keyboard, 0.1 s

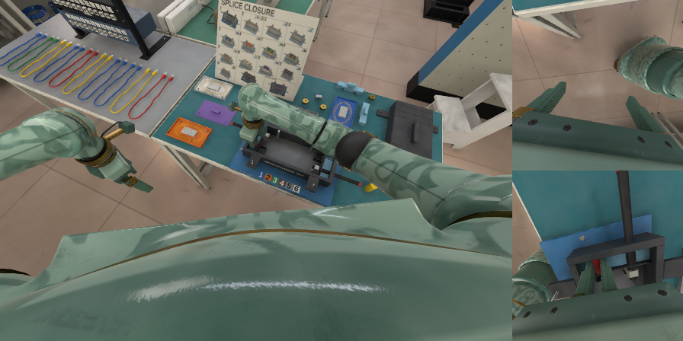R -9 553 360, 0 100 0, 41 0 91, 12. L -354 469 191, 1 100 0, 72 -1 -69, 110. Base. Camera 614, 0 92 40, 100 0 0

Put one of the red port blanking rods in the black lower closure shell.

R> f3 x12
